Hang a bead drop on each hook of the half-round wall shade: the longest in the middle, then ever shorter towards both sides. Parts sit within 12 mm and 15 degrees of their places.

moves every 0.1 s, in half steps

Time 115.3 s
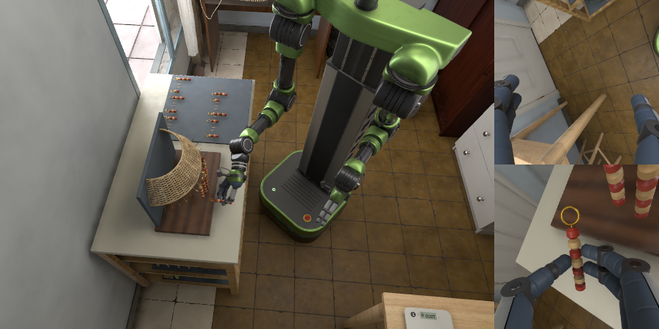C559 R475813393452570446464541584011t500486645i512513647m488514646e541790511 L585829387468585458551553567126t500575645i512426647m488426646e646778467

R440494405479518535500
R438494412479520537500
R443496423483524536500
R446496432485526535500
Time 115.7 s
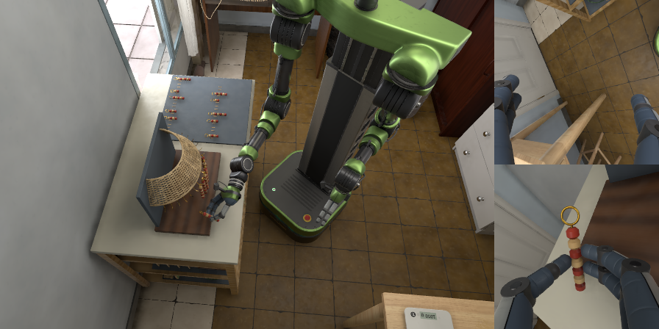C559 R464812377433550446465543583011t500486645i512513647m488514647e535789498 L585829387468585458551553567126t500575645i512426647m488426646e646778467

R452496443489530534500
R458496454491532533500
R469496467494534530500
R477496477498536529500
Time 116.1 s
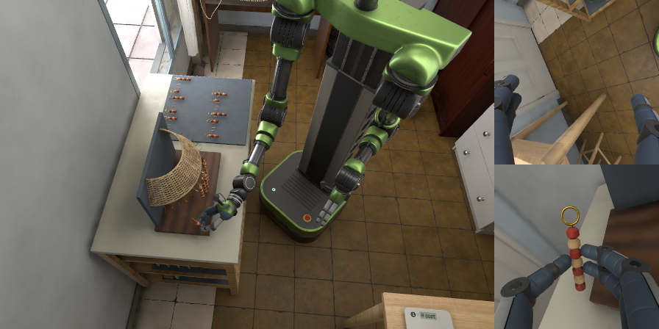C559 R456811367415531458473542586011t500486645i512513647m488514647e531786485 L585829387468585458551553567126t500575645i512426647m488426646e646778467

R485498488502538523500
R493496498507540519500
R503492508510542516500
R510488516513544512500
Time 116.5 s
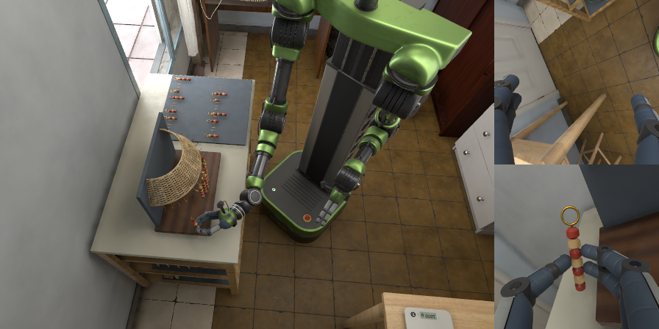C559 R454811367404520481489537592011t500486645i512513647m488514647e530782473 L585829387468585458551553567126t500575645i512426647m488426646e646778467

R515484524515544507500
R520480531517542505500
R524476536518542502500
R527474539520542501500
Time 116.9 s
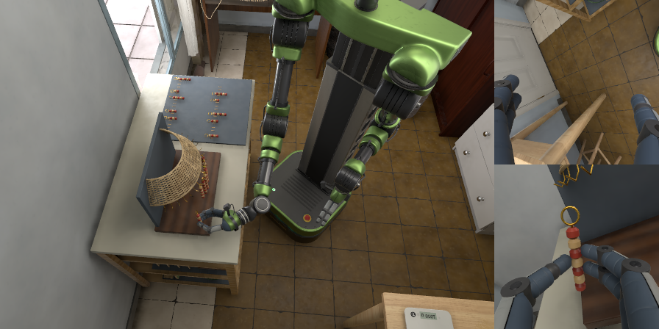C559 R457808371402516505510529595011t500486645i512513647m488514647e531778465 L585829387468585458551553567126t500575645i512426647m488426646e646778467

R528470541522540501500
R526470544523540498500
R523470545522540496500
R520470544522538496500
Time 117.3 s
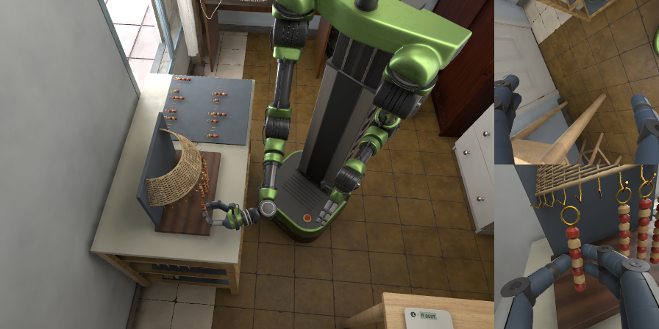C559 R462802380407513535537514592011t500486645i512513647m488514647e533775459 L585829387468585458551553567126t500575645i512426647m488426646e646778467

R516474539520532497500
R514478533516526496500
R508486523510518498500
R504494511504508499500
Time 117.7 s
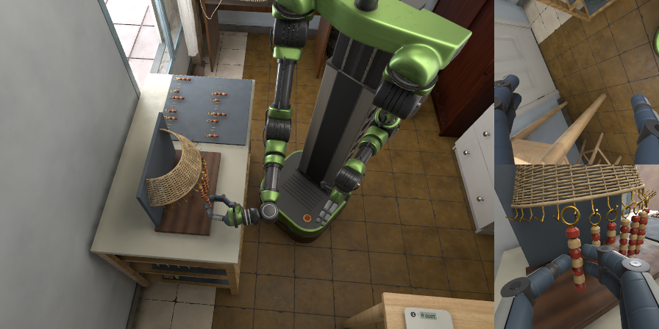C559 R465799387415510552552504585011t500486645i512513647m488514647e533772456 L585829387468585458551553567126t500575645i512426647m488426646e646778467

hold
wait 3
R499498503
R498498505
hold
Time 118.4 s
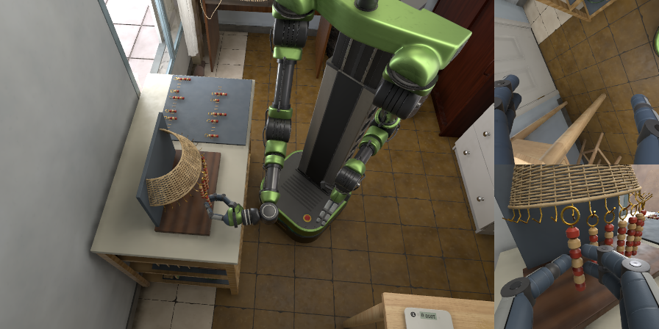C559 R464798387416510553553503585011t500486645i512513647m488514647e533772456 L585829387468585458551553567126t500575645i512426647m488426646e646778467

hold
hold
R489500510
R477504519
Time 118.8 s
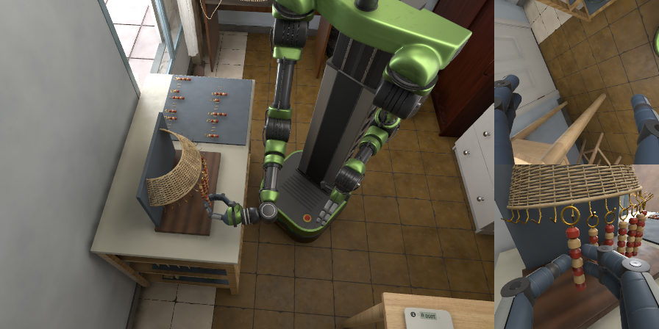C559 R463798388416510553553503585011t500486645i512513647m488514647e533773456 L585829387468585458551553567126t500575645i512426647m488426646e646778467

R470504523
R470504523501500502500
R475504520
R476508517
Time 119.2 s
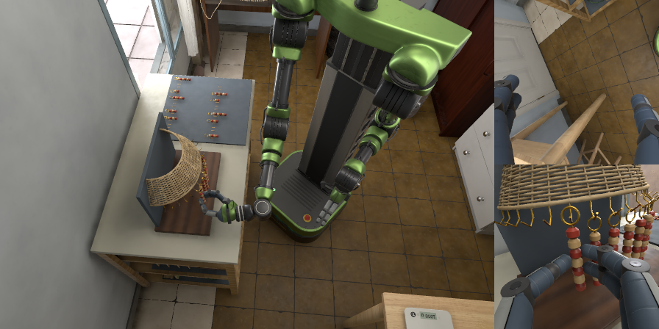C559 R458800391416510553553504585011t500486645i512513647m488514647e531774459 L585829387468585458551553567126t500575645i512426647m488426646e646778467

R481512513
R483514512
R489514510
R491512510
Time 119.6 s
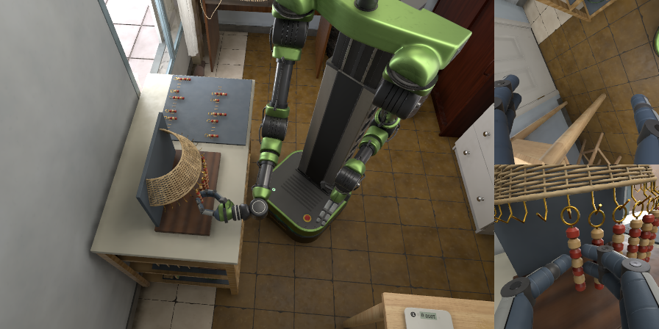C559 R455802393416509553553503585011t500486645i512513647m488514647e530775460 L585829387468585458551553567126t500575645i512426647m488426646e646778467

R496508506
hold
hold
hold
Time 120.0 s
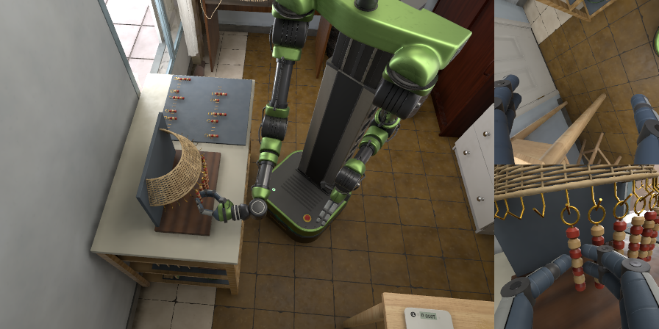C559 R455803393416509553553504585011t500486645i512513647m488514647e529775460 L585829387468585458551553567126t500575645i512426647m488426646e646778467

hold
R503498501t500502500m500499500
R506498498t500501500i500499500
R514498493t500499500i500501500m500501500
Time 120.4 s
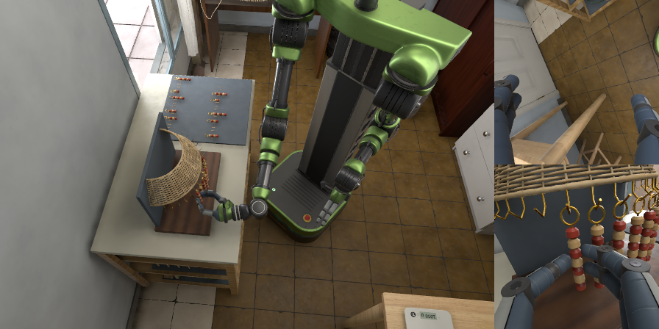C559 R455803393416510553553504585011t500486646i512513647m488514647e530775460 L585829387468585458551553567126t500575645i512426647m488426646e646778467

R523498487t500498500i500502500m500502500
R541498477t500497500i500503500m500503500
R555500470497498499500
R559504468496490499500i500502500m500501500
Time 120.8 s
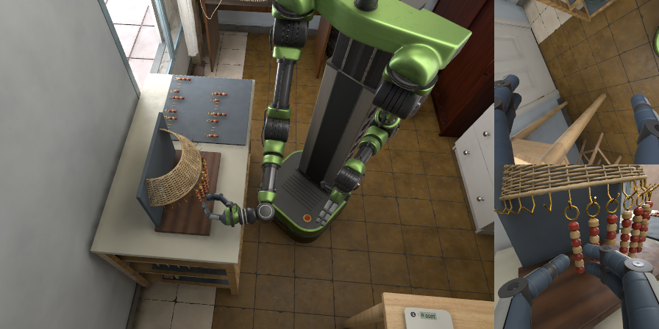C559 R463803388415510552552504585017t500483646i512516647m488517647e532773456 L585829387468585458551553567126t500575645i512426647m488426646e646778467

R554514478491480499500
R542522491487470498500
R533526503482464498500
R524528515482460498500
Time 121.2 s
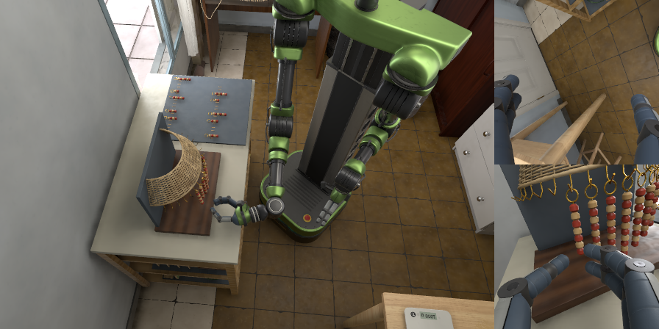C559 R470807386407515534536511593017t500482646i512517647m488517647e536778464 L585829387468585458551553567126t500575645i512426647m488426646e646778467

R518528526482458498500
R513526536484458497500
R507524544483458495500
R505520549485456495500
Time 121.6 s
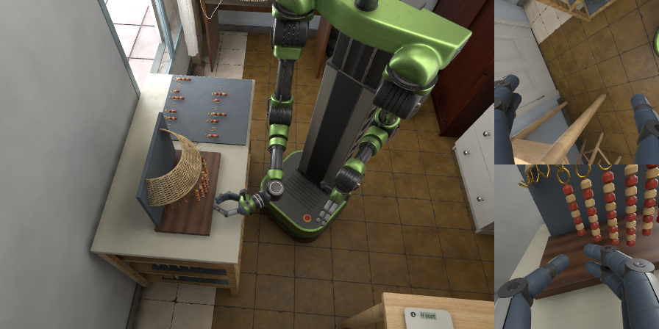C559 R472812391402520507511521597017t500482646i512517647m488517647e538787486 L585829387468585458551553567126t500575645i512426647m488426646e646778467

R504516552487456494500
R503512554487458492500
R504508554488458491500
R506504551490458489500
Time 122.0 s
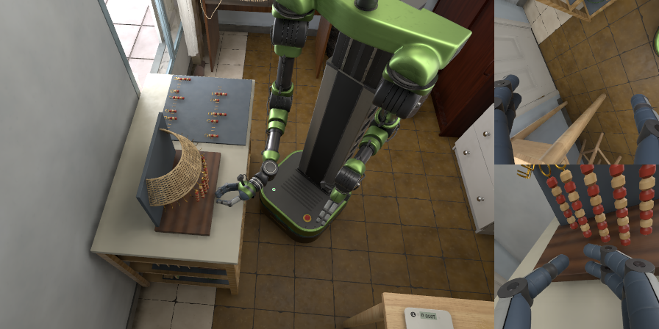C559 R473815400405525479486528595018t500482646i512517647m488517647e540790509 L585829387468585458551553567126t500575645i512426647m488426646e645778467

R508500546493458488500
R507496538495464487500
R506496530498470488500
R504496518499482492500
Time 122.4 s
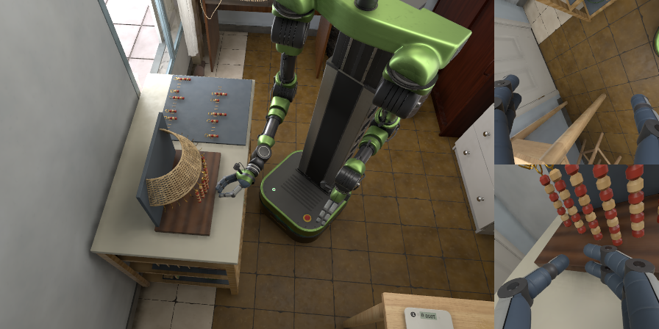C559 R474815406415531458468533589018t500482646i512517647m488517647e546788524 L585829387468585458551553567126t500575645i512426647m488426646e646778467

hold
hold
hold
hold
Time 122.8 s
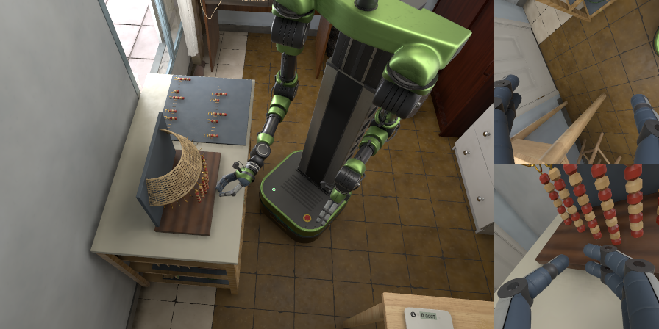C559 R474815407416532457467533588018t500482646i512517647m488517647e547788525 L585829387468585458551553567126t500575645i512426647m488426646e646778467

hold
R503500501
R502500499
hold
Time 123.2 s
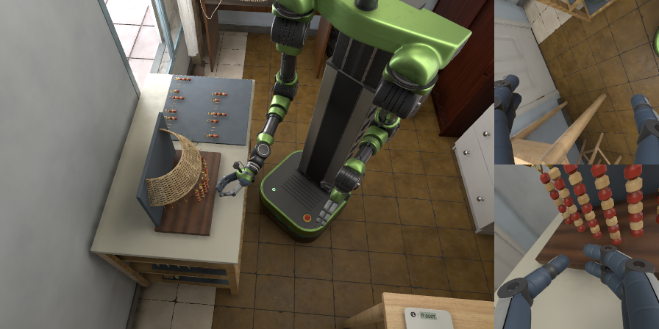C559 R474815406416532457467533588018t500482646i512517647m488517647e547788525 L585829387468585458551553567126t500575645i512426647m488426646e646778467

hold
hold
B499499500
B493495500
B482486500
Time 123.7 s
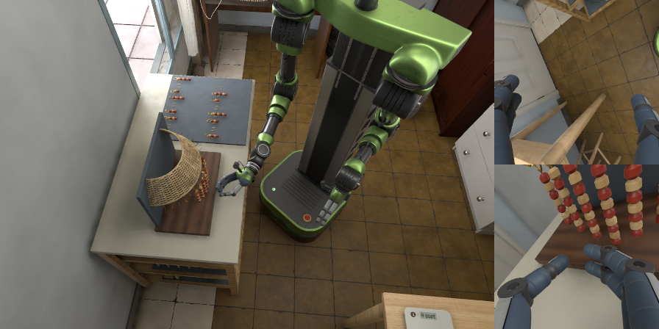C559 R474815407416532457467533589018t500482646i512517647m488517647e547788526 L585830388468585458551553568126t500575645i512426647m488426646e646778469

B471476500
B462469500
B457466500
B458466500
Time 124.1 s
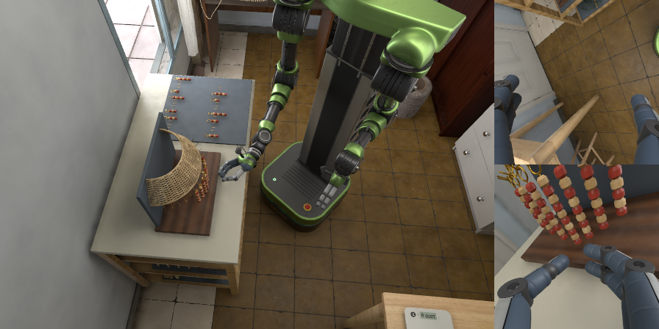C559 R477814428416532457467533588018t500482646i512517647m488517647e549788547 L588829408468585458551553567126t500575645i512426647m488426646e648778489

B463470501
B472477501
B484487500
hold
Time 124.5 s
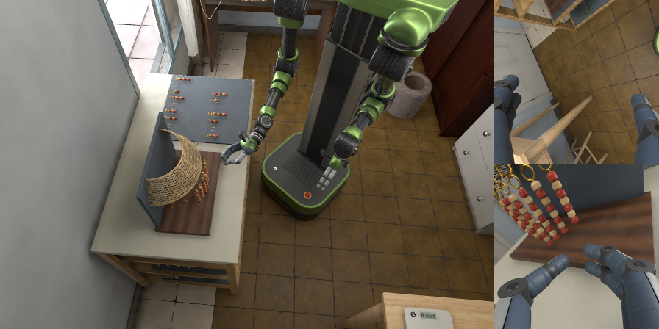C559 R479814445416532456467533588018t500482646i512517647m488517647e551788563 L589829425468585457551553567126t500575645i512426647m488426646e650778505

hold
hold
hold
hold
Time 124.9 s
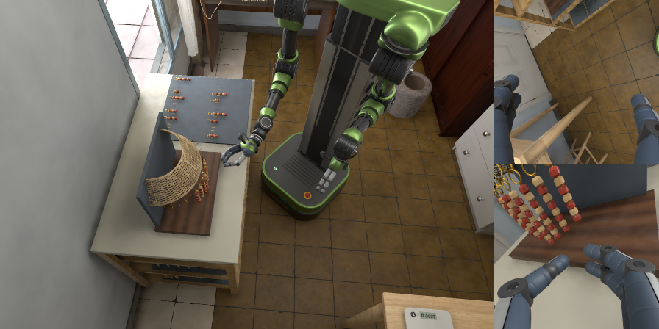C559 R478815442416532457467533588018t500482646i512517647m488517647e551788562 L589830423468585458551553568126t500575645i512426647m488426646e650778504

hold
hold
hold
hold
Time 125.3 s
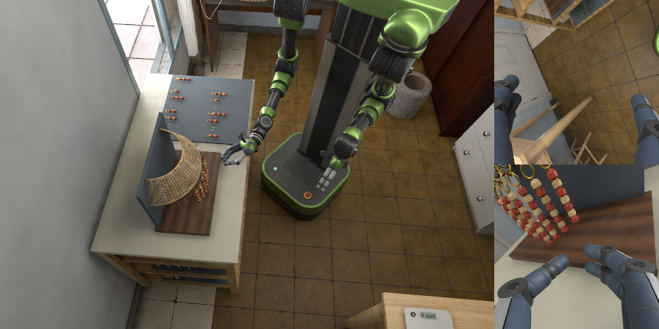C559 R478815444416532457467533588018t500482646i512517647m488517647e551788562 L589829424468585458551553567126t500575645i512426647m488426646e650778505

R483500512503496497500
R466498529504494492500
R450498545505494490500
R442498557504494488500
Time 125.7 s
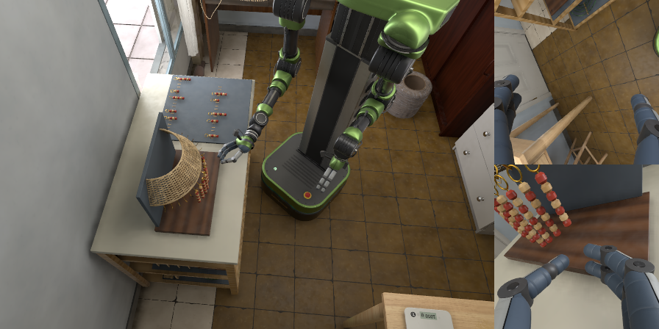C559 R473815447418536455466532588018t500482646i512517647m488517647e554788563 L589829424468585458551553567126t500575645i512426647m488426646e650778505

R436500565506496487500
R432502576508500487500
R430502583509504484500
R428500590508506482500
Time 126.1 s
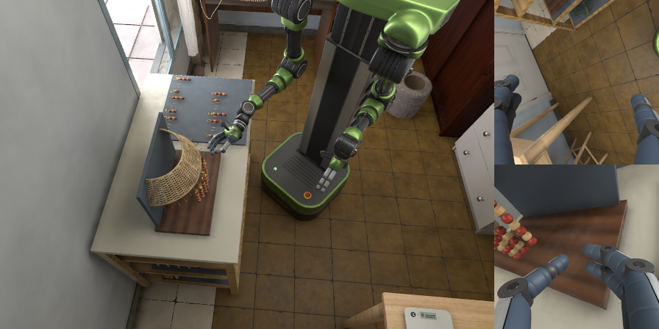C559 R461815460422545456467532589018t500482646i512517647m488517647e559787561 L589829424468585458551553567126t500575645i512426647m488426646e650778505

R428500596510506481500
R428500602512508481500
R430500608512510481500
R434500613512510479500
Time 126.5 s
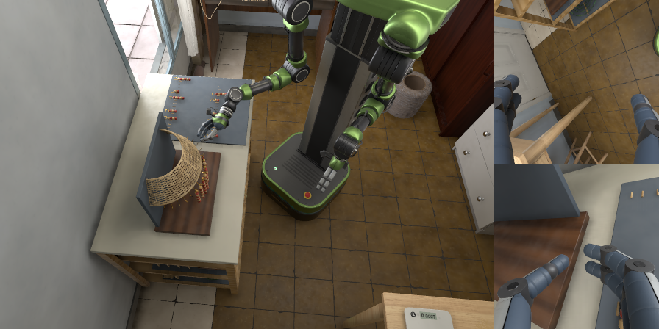C559 R448815478427557462475529592018t500482646i512517647m488517647e561788555 L589829424468585458551553567126t500575645i512426647m488426646e650778505

R439500615513510476500
R445500618515510476500
R448498621515510476500
R452498621514510474500
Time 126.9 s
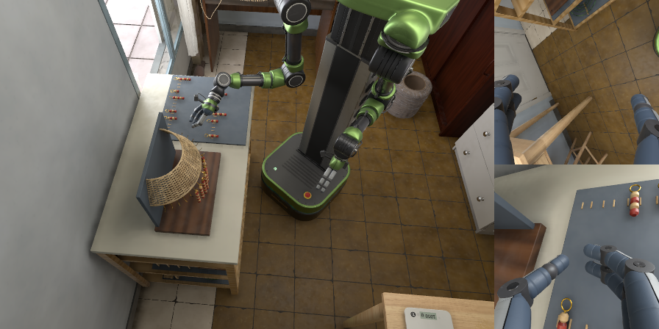C559 R438816500434569471484525596018t500482646i512517647m488517647e556789549 L589829424468585458551553567126t500575645i512426647m488426646e650778505

R455498623513510472500
R457500622513510472500
R460500625513510470500
R464500625514510469500
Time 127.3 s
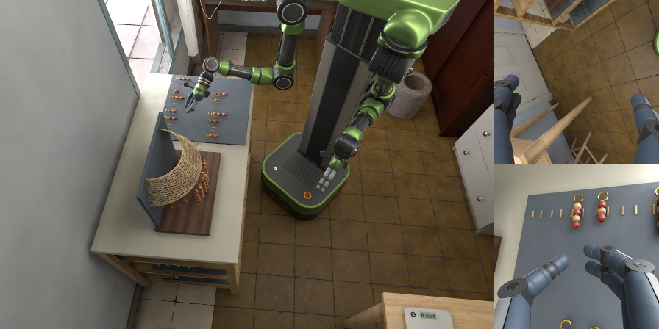C559 R430816523446582480493519598018t500482646i512517647m488517647e543790547 L589829424468585458551553567126t500575645i512426647m488426646e650778505

R467500627514510467500
R469500626514508467500
R471500627513508466500
R475502626512506464500
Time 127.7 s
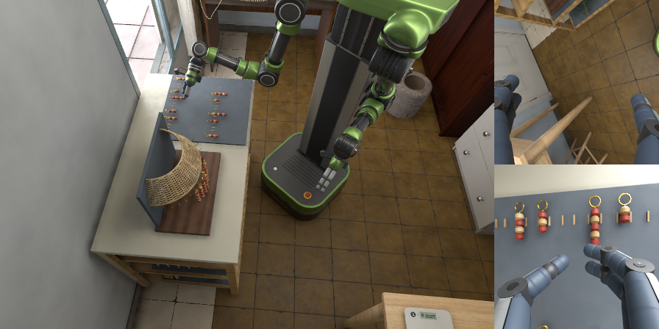C559 R424817546463593490502512599018t500482646i512517647m488517647e526788551 L589829424468585458551553567126t500575645i512426647m488426646e650778505

R479506624511506464500
R480512622511506464500
R484514614509506467500
R484514603508504469500
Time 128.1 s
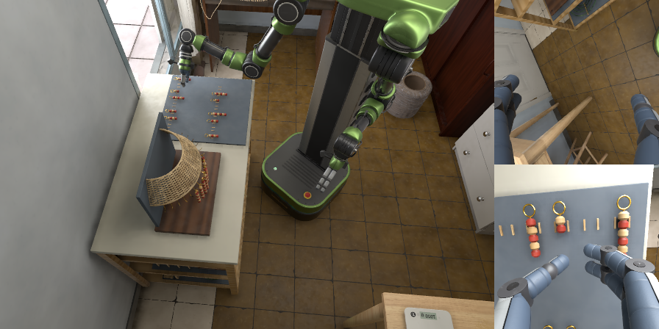C559 R420819568485599496507505600018t500482646i512517647m488517647e509782559 L589829424468585458551553567126t500575645i512426647m488426646e650778505

R489512587505504473500
R491510569505502477500
R495506540
R500502517502500495500
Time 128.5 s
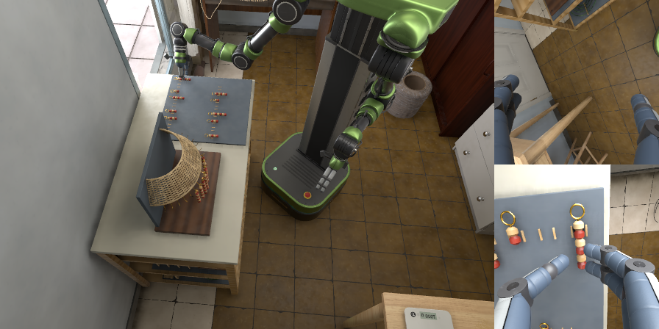C559 R418822582500600499509501600018t500482646i512517647m488517647e499776566 L589829424468585458551553567126t500575645i512426647m488426646e649778505

hold
hold
hold
R500508500
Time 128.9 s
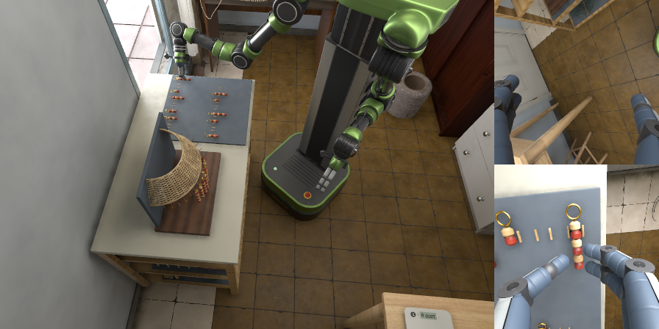C559 R418822582500600499509501600018t500482646i512517647m488517647e499775566 L589829424468585458551553567126t500575645i512426647m488426646e649778505

R501520502500498500500
R501528502
R503528501
R502520499
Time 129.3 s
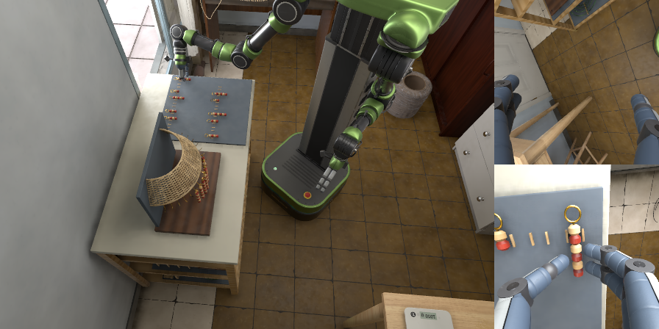C559 R418826583500600499508501600018t500482646i512517647m488517647e499775566 L589829424468585458551553567126t500575645i512426647m488426646e650778505

R502514499
R502506499
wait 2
Rt500502500i500499500m500499500
Rt500505498i500496499m500496499
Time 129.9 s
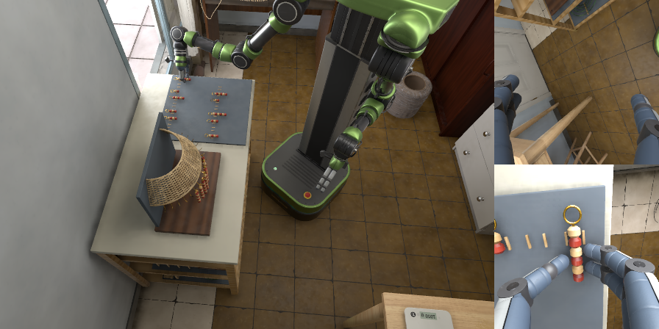C559 R418828583500600499508501600017t500482646i512517647m488517647e499775566 L589829424468585458551553567126t500575645i512426647m488426646e650778505

Rt500506498m500495499
Ri500496499
R501494497t500503499m500496499
R502488493i500497499m500496499
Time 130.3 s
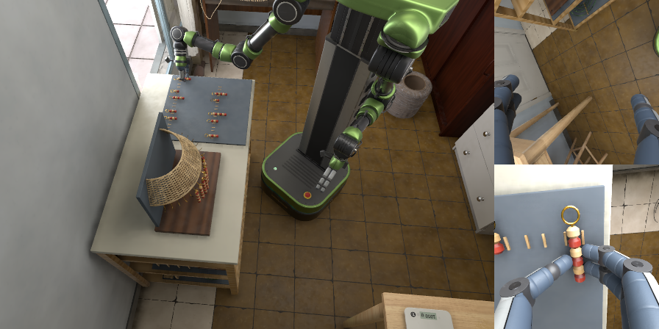C559 R418828583500600499508501600011t500486644i512514646m488515646e499775566 L589829424468585458551553567126t500575645i512426647m488426646e650778505

R488486490t500503499
R464490489
R457500492
R471512496
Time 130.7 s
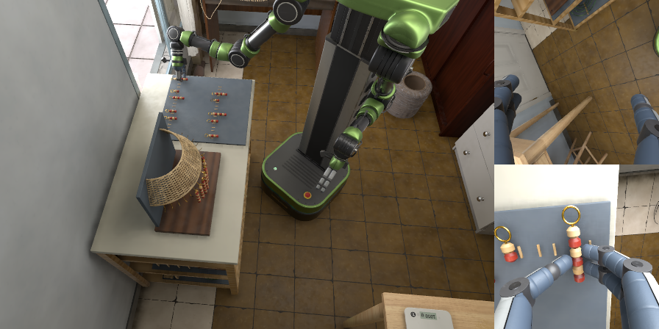C559 R413827581500600499508501600011t500486644i512514646m488514646e494773567 L589829424468585458551553567126t500575645i512426647m488426646e650778505

R489512498
R499498498501500502500
R502480499
R502460499
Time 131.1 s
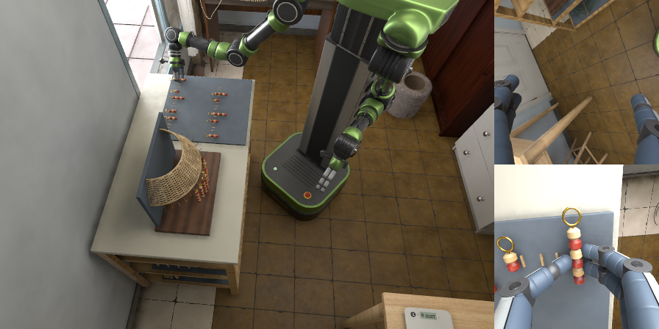C559 R411828581500600500508500600010t500486644i512514646m488514646e493772567 L589829424468585458551553567126t500575645i512426647m488426646e649778505

R502456499
R502470499
hold
hold
